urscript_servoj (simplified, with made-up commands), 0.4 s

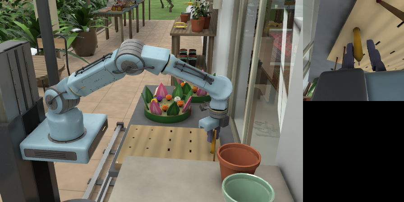R joints 23 54 32 70 -49 75 35, 691 -82 69, 0 0 -100, -71 -71 0, 26. Torso joints 484. Base. Camera 576 -1049 629, -12 91 -40, 99 13 -1
servoj([0.4055, 0.9470, 0.5545, 1.2216, -0.8619, 1.3048, 0.6031])
rq_move(161)
set_torso([0.484])
set_base([0.000, 0.000, 0.0000])

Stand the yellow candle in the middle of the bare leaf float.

rq_move(201)
